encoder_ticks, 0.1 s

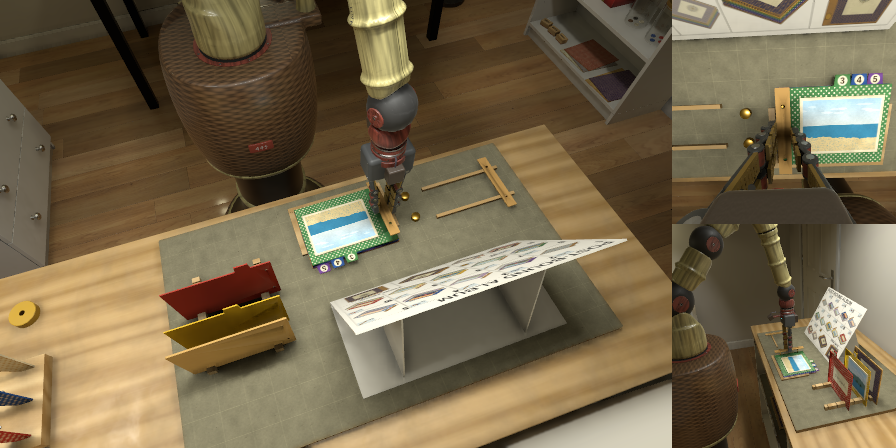R joints -27 40 0 122 0 17 25, 469 225 68, 0 0 -100, 4 -100 0, 21. Torso joints 286. Base. Camera 943 12 831, -51 11 -85, 28 96 -4
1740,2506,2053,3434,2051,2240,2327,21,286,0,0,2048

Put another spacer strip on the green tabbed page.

1737,2509,2055,3433,2051,2236,2329,0,286,0,0,2048
